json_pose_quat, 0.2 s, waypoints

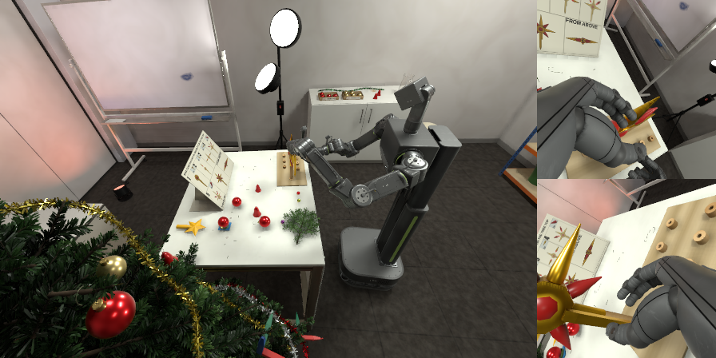R 555 -10 1132, 66 75 -4, 67 -61 -43, 28, tips 13 19 104, 20 59 105, 5 60 105, -8 33 56, -18 33 50. L 593 96 1297, -27 -89 -37, -93 15 33, 27, tips 12 -19 105, 20 -59 105, 5 -58 105, -8 -34 55, -18 -33 50. Base. Camera 533 1069 1916, 17 -73 -66, -98 -17 -7
{"right": {"position": [0.555, -0.010, 1.132], "rotation": [0.416, -0.707, -0.146, -0.553], "gripper": 0.028, "thumb": [0.013, 0.019, 0.104], "index": [0.020, 0.059, 0.105], "middle": [0.005, 0.060, 0.105], "ring": [-0.008, 0.033, 0.056], "little": [-0.018, 0.033, 0.050]}, "left": {"position": [0.593, 0.096, 1.297], "rotation": [0.504, 0.603, -0.566, 0.247], "gripper": 0.027, "thumb": [0.012, -0.019, 0.105], "index": [0.020, -0.059, 0.105], "middle": [0.005, -0.058, 0.105], "ring": [-0.008, -0.034, 0.055], "little": [-0.018, -0.033, 0.050]}, "base": [0.000, 0.000, 0.000]}

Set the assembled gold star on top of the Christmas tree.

{"right": {"position": [0.553, -0.011, 1.130], "rotation": [0.336, -0.702, -0.190, -0.598], "gripper": 0.029, "ring": [-0.008, 0.034, 0.055], "little": [-0.017, 0.032, 0.050]}, "left": {"position": [0.612, 0.092, 1.300], "rotation": [0.417, 0.592, -0.646, 0.243], "thumb": [0.012, -0.020, 0.105], "middle": [0.005, -0.059, 0.105]}}
